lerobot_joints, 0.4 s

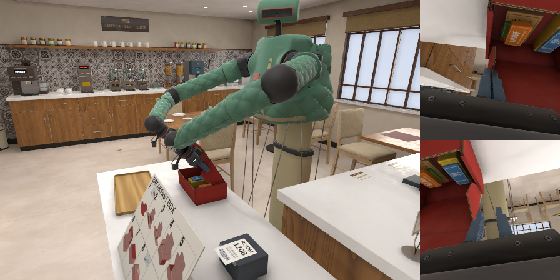R joints 63 34 -84 97 -69 100 66, 605 -71 1048, -73 9 -68, -6 -100 -7, 24. L joints 88 39 -120 101 -62 86 44, 596 194 1020, -69 5 -72, -13 -99 6, 2. Torso joints 920. Base. Camera 1085 1181 1499, -44 -85 -29, -89 46 0
{"right_j1.pos": 63.4, "right_j2.pos": 34.1, "right_j3.pos": -83.9, "right_j4.pos": 97.3, "right_j5.pos": -68.8, "right_j6.pos": 99.9, "right_j7.pos": 66.2, "right_grip.pos": 22, "left_j1.pos": 87.7, "left_j2.pos": 38.7, "left_j3.pos": -119.8, "left_j4.pos": 100.7, "left_j5.pos": -61.6, "left_j6.pos": 85.6, "left_j7.pos": 44.1, "left_grip.pos": 2, "t1.pos": 920.3, "forward.pos": 0.0, "left.pos": 0.0, "turn_left.pos": 0.0}

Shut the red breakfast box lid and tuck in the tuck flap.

{"right_j1.pos": 60.4, "right_j2.pos": 37.3, "right_j3.pos": -80.7, "right_j4.pos": 97.7, "right_j5.pos": -60.3, "right_j6.pos": 94.1, "right_j7.pos": 76.1, "right_grip.pos": 27, "left_j1.pos": 87.6, "left_j2.pos": 38.7, "left_j3.pos": -119.7, "left_j4.pos": 100.6, "left_j5.pos": -61.5, "left_j6.pos": 85.6, "left_j7.pos": 43.9, "left_grip.pos": 3, "t1.pos": 920.3, "forward.pos": 0.0, "left.pos": 0.0, "turn_left.pos": 0.0}
